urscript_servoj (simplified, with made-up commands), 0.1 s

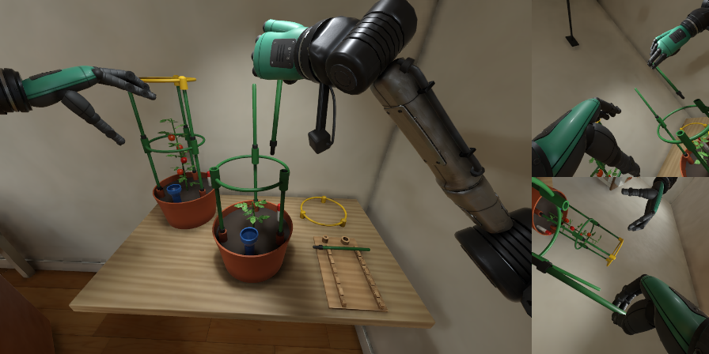R joints 85 30 -41 115 28 -67 -40, 602 -65 575, 97 -24 -7, 25 96 11, 6, tips 15 36 124, 23 56 126, 6 58 125, -10 42 56, -22 42 51. L joints 61 45 -4 98 92 -66 -21, 587 230 492, 48 -53 -70, -48 51 -71, 95, tips 15 9 124, 21 -101 126, 4 -102 125, -13 -103 122, -28 -101 104. Torso joints 201. Base. Head -4 19. Camera 174 -7 574, 87 -7 -49, -7 -100 1
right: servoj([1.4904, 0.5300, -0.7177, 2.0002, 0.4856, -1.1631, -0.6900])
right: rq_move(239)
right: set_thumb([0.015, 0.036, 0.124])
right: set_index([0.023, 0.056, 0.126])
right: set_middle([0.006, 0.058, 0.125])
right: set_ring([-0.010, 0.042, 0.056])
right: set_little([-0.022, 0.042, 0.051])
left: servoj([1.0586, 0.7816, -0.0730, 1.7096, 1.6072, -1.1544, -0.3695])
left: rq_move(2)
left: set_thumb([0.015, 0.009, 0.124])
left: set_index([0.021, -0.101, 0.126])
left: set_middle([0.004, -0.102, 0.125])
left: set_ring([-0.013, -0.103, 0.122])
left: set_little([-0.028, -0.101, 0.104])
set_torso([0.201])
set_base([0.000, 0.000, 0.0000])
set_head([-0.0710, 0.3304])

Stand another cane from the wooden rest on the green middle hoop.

right: servoj([1.5586, 0.3999, -0.8072, 1.9373, 0.4114, -1.1962, -0.6944])
right: rq_move(255)
right: set_thumb([0.016, 0.048, 0.120])
right: set_index([0.022, 0.049, 0.123])
right: set_middle([0.006, 0.053, 0.123])
right: set_ring([-0.010, 0.043, 0.056])
right: set_little([-0.021, 0.042, 0.051])
left: servoj([1.0582, 0.7814, -0.0722, 1.7093, 1.6082, -1.1544, -0.3701])
left: rq_move(3)
left: set_index([0.021, -0.103, 0.126])
left: set_little([-0.028, -0.102, 0.104])
set_base([0.000, 0.000, 0.0001])
set_head([-0.0716, 0.3320])
